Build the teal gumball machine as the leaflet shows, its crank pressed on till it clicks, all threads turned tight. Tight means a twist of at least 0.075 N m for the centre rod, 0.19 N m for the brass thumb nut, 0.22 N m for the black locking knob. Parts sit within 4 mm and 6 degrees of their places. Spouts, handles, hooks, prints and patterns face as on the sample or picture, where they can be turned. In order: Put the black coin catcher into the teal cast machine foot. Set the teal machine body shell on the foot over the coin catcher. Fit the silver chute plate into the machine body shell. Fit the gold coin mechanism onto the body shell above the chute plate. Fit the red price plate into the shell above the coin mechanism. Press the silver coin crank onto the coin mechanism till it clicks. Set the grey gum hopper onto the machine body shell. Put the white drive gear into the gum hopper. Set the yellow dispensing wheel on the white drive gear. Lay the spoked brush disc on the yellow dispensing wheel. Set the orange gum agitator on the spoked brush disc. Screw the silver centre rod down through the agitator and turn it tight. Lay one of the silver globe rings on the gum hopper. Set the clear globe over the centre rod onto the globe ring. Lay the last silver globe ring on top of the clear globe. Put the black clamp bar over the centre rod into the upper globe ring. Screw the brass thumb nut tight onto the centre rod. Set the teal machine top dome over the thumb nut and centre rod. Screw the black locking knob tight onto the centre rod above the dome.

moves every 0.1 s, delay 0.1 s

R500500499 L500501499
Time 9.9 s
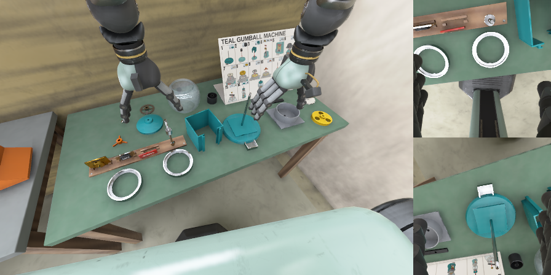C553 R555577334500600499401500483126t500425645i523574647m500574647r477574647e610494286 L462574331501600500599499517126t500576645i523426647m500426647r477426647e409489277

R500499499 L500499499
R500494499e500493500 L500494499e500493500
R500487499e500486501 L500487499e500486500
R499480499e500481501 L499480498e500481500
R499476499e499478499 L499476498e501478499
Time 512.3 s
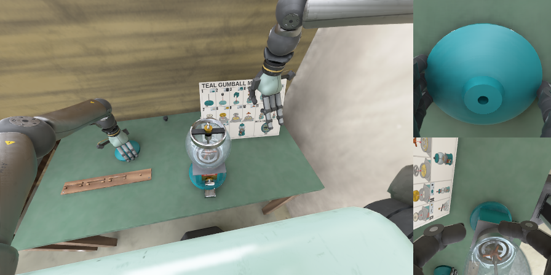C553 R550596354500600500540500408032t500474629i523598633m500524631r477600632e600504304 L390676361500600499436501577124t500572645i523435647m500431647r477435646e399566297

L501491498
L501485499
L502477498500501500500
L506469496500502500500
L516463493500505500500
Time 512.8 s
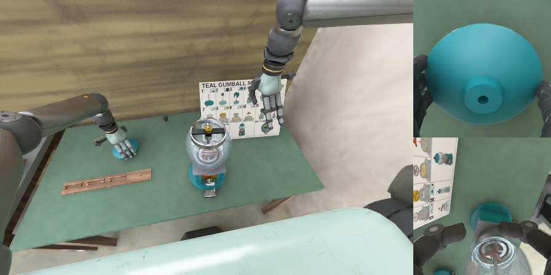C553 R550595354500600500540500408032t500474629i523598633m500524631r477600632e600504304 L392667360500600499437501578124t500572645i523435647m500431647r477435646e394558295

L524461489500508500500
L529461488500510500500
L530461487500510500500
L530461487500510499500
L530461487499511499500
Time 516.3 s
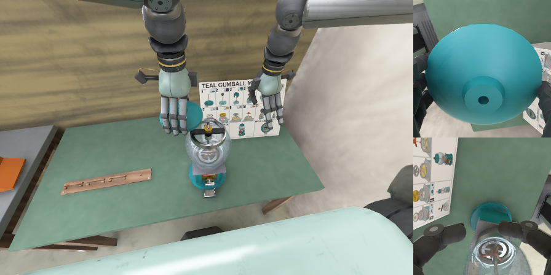C553 R550596354500600500540500408032t500474629i523598633m500524631r477600632e600504304 L486580331500600499512501599124t500572644i523435647m500431647r477436646e427491287

L543503494e531503507
L536506495e527505507
L520512497
L507518498
L500518499
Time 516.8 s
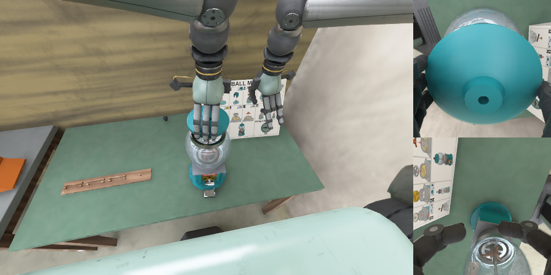C553 R549596354500600500540500408032t500474629i523598633m500524631r477600632e600504304 L502585330501600500512500599124t500572644i523435647m500431647r477436646e439494291

L499515499
L499508498
Lt500477505i500514503m500509502
hold
hold
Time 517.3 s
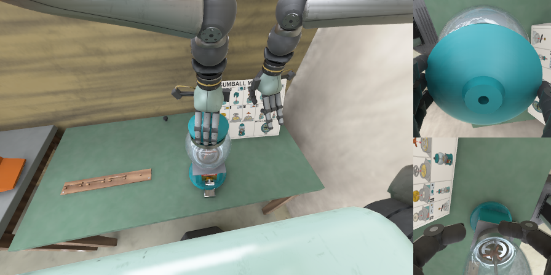C553 R550596354500600500540500408032t500474629i523598633m500524631r477600632e600504304 L502589330501600500512500599124t500572644i523435647m500431647r477436646e438496293

hold
hold
hold
L499500499
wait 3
L499501498
L499502498
L499504498
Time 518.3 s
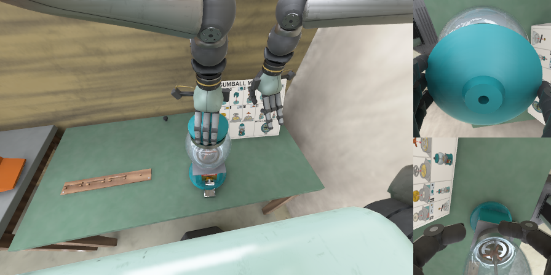C553 R550596354500600500540500408032t500474629i523598633m500524631r477600632e600504304 L502589330501600500512500599124t500573644i523435647m500431647r477436646e438497293

L499504499
L499504499
L499504499
L500504498
hold
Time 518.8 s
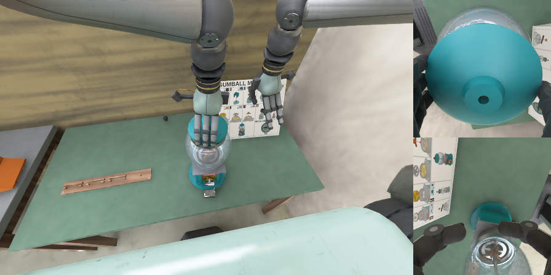C553 R550596354500600500540500408032t500474629i523598633m500524631r477600632e600504304 L502592330501600500512500599124t500573644i523435647m500431647r477436646e438498294

hold
L499499499
hold
L499500499
L499502498
L499504498
L499505498
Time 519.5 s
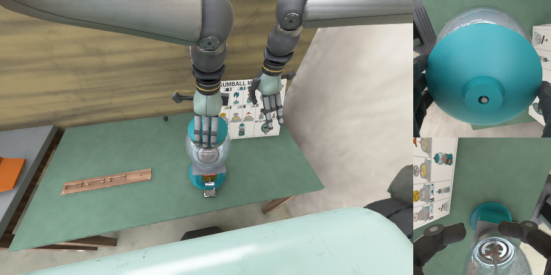C553 R550596354500600500540500408032t500474629i523598633m500524631r477600632e600504304 L502593330501600500512500599124t500573644i523435647m500431647r477436646e438498294

L499505498
L500505498
L500505498
L499505498t500477505m500507502r500515503
L499500499
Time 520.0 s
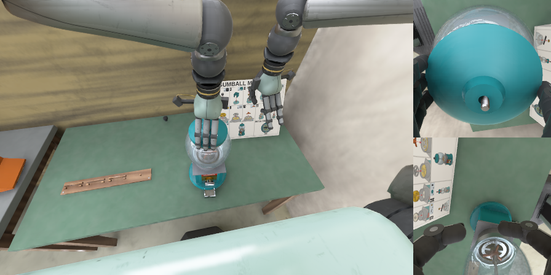C553 R550596354500600500540500408032t500474629i523598633m500524631r477600632e600504304 L502596329501600499512500599124t500573644i523435647m500431647r477436646e438500295

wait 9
L499501498t500489503i500507501m500504501r500508501
Lt500501500i500500501m500500501r500500501
Li500499500m500499500r500499500
Li500499500m500499500r500499500
Lt500500501i500499500m500499500r500499500
L500501499i500499500m500498500r500499500
Lt500503500i500495500m500495499r500495500
Lt500506498i500491498m500492497r500490498
